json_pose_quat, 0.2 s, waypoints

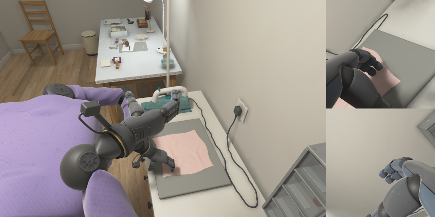R 382 -44 1377, 20 98 -5, 98 -20 -7, 83, tips 17 -11 104, 26 92 107, 7 92 107. L 420 85 872, 2 0 -100, -98 18 -2, 81, tips 17 8 105, 26 -88 106, 7 -88 106. Camera 339 -396 1652, 14 74 -66, 98 -20 -1
{"right": {"position": [0.382, -0.044, 1.377], "rotation": [0.455, -0.575, -0.438, -0.519], "gripper": 0.083, "thumb": [0.017, -0.011, 0.104], "index": [0.026, 0.092, 0.107], "middle": [0.007, 0.092, 0.107]}, "left": {"position": [0.420, 0.085, 0.872], "rotation": [0.007, -0.640, 0.768, -0.009], "gripper": 0.081, "thumb": [0.017, 0.008, 0.105], "index": [0.026, -0.088, 0.106], "middle": [0.007, -0.088, 0.106]}}

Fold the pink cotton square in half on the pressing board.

{"left": {"position": [0.420, 0.085, 0.856], "rotation": [0.008, -0.640, 0.768, -0.009], "thumb": [0.017, 0.009, 0.105], "index": [0.026, -0.088, 0.107], "middle": [0.007, -0.089, 0.107]}}
